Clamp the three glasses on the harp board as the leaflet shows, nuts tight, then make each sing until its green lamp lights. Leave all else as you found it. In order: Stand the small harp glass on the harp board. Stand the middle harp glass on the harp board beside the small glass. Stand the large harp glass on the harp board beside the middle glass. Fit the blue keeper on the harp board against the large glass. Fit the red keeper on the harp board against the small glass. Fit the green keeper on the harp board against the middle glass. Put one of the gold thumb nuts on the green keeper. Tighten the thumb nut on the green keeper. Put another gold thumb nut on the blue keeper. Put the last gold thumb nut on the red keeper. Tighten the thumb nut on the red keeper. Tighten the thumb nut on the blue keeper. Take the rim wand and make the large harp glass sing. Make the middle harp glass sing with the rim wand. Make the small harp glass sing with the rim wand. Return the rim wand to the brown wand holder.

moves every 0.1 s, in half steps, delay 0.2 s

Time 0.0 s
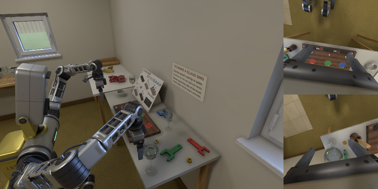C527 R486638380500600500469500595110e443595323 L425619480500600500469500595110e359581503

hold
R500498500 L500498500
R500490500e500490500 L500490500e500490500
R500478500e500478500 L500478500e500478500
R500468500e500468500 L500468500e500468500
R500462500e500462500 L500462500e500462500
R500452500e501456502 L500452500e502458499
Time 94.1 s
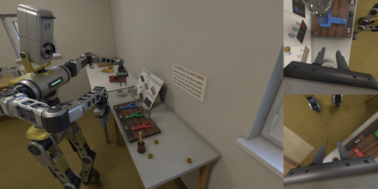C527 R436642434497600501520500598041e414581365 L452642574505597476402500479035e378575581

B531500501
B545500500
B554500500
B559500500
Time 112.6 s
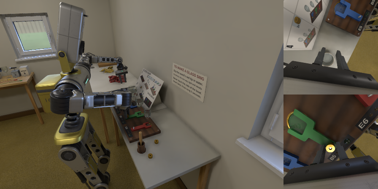C527 R462676499500600500474500403036e470597431 L449642593513597479415500447035e378575575

hold
hold
R500500500500506500479
R500500500500518500500
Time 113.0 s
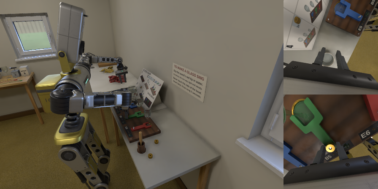C527 R462676499500600500494500400036e470597431 L449642593513597479415500447035e378575575

R501500496498554501500
R501500497500592500500e501502497
R501500497500612500500
R501500497500614500500
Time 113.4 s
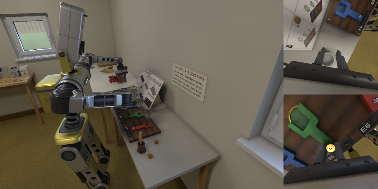C527 R462676499500600500468500405026e470597431 L449642593513597479415500447035e378575575

R501500497500614500500e499508496
R501500497500616500500
R501500497500616500500
R501500497500614500500e499508498
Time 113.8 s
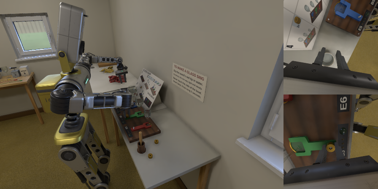C527 R462676499500600500409501459026e470599430 L449642593513597479415500447035e378575575

R501500497500614500500
R501500497500616500500
R501500496500616500500
R501500497500616500500e499508492
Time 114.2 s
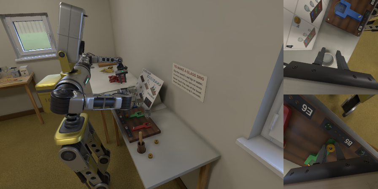C527 R462676499500600500409500540026e469601430 L449642593513597479415500447035e378575575

R501500497500616500500
R501500497500614500500
R501498497502614499500
R501498497502616499500e497514492
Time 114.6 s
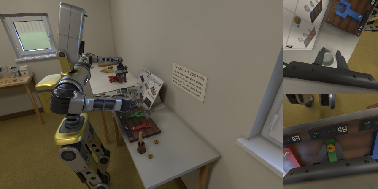C527 R462676499500600500469500595026e468604429 L449642593513597479415500447035e378575575

R501498497500616500500
R501498497500616500500
R501498497500614500500e495516493
R501498497500606500510
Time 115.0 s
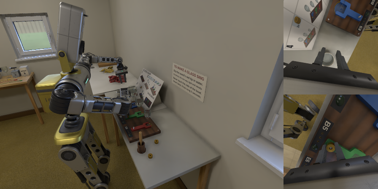C527 R462676499500600500549500587026e467607428 L449642593513597479415500447035e378575575

R501498497500564500500
R501498497502510499500
R499500498500450500500
R500500500500408500500e508484504
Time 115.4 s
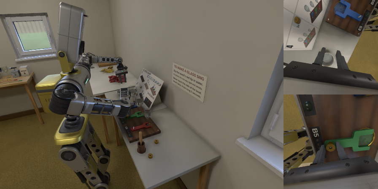C527 R462675498500600500589500545036e466610427 L449642593513597479415500447035e378575575

R499500503500390500500
R500500500500388500500e508478505
R500500500500388500500
R500500500500386500500
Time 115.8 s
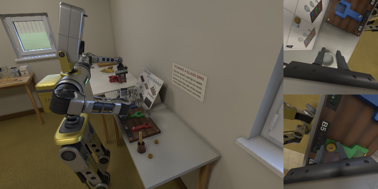C527 R462676499500600500543500590036e467608428 L449642593513597479415500447035e378575575

R498500501500386500500
R500500500500386500500e506482506
R500500500500386500500
R500500500500386500500
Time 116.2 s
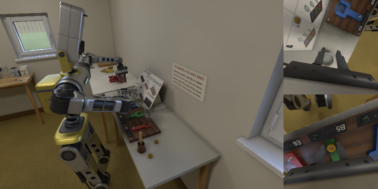C527 R462676498500600500462500593036e468605428 L449642593513597479415500447035e378575575

R500498500500386500500
R500500500500386500500e503484508
R500500500500388500500
R502500499499388498500
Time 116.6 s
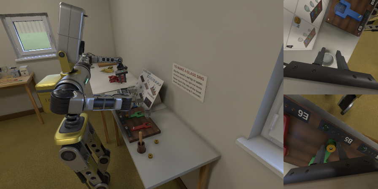C527 R462675498500600500406500534036e469602429 L449642593513597479415500447035e378575575

R500500500499386498500
R500500500500386500500e502486506
R500500500500386500500
R500500500500386500500
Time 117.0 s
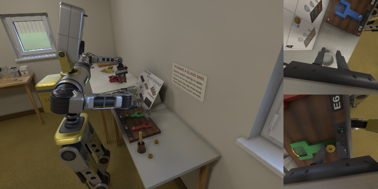C527 R462676498500600500411500454036e470599430 L449642593513597479415500447035e378575575

R500500500500386500500
R500500500500396500479
R500500500500438500500
R501500496497492499500e501492504
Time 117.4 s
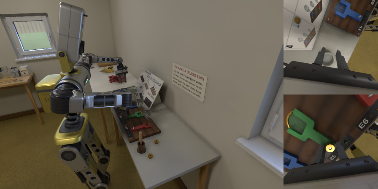C527 R462676498500600500474500403036e470597430 L449642593513597479415500447035e378575575

R501500497497550499500
R501500497498592501500
R501500497500612500500
R501500497500614500500e501506496
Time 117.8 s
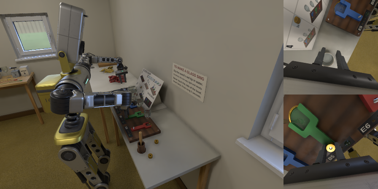C527 R462676499500600500468500405026e470597431 L449642593513597479415500447035e378576575

R499500498500614500500
R499500498500614500500
R499500498500614500500e499508496
R499500498500614500500
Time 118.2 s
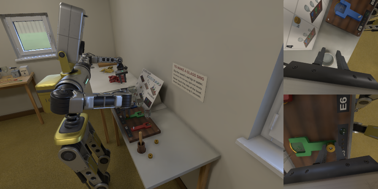C527 R462676499500600500408500460026e470599430 L449642593513597479415500447035e378576575

R499500498500614500500
R499498498500614500500e499510496
R501498497500614500500
R501498497500614500500
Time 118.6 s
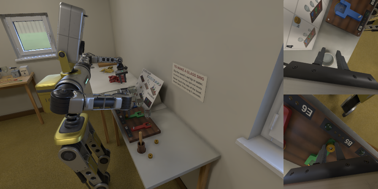C527 R462676499500600500409500541026e469601430 L449642593513597479415500447035e378575575

R501498497500614500500e498512494
R501498497500614500500
R501498497500614500500
R501498497500614500500e496512495
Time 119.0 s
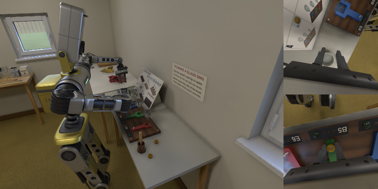C527 R462676499500600500469500595026e468604429 L449642593513597479415500447035e378576575

R501498497500614500500
R503498497500614500500
R503498497500614500500e495516493
R502498495500608500500
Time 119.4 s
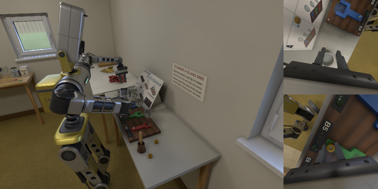C527 R462676499500600500549500587026e467607428 L449642593513597479415500447035e378575575

R501498496500568500500
R501498496500526500500
hold
hold
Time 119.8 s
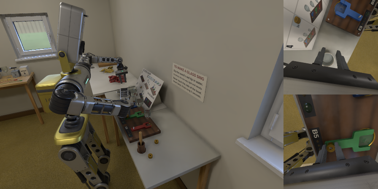C527 R462676499500600500590500543026e466610427 L449642593513597479415500447035e378575575

R501498496499494498510
R501498496499482498500
R499498498500444500500
R500500500498408501500e508480505
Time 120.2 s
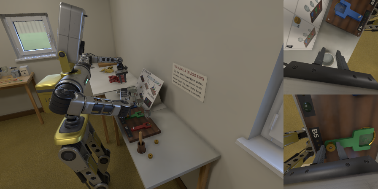C527 R462676498500600500590499544036e466610427 L449642593513597479415500447035e378575575

R501500502500390500500
R501500502500388500500
R500500500500386500500
R500500500500386500500e506480506
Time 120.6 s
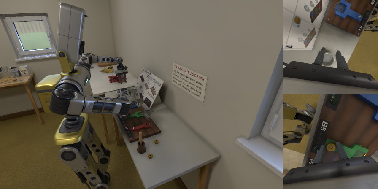C527 R462676499500600500543500590036e467607428 L449642593513597479415500447035e378576575

R500500500500386500500
R500500500500386500500
R500500500500386500500
R500498500500386500500e505482507
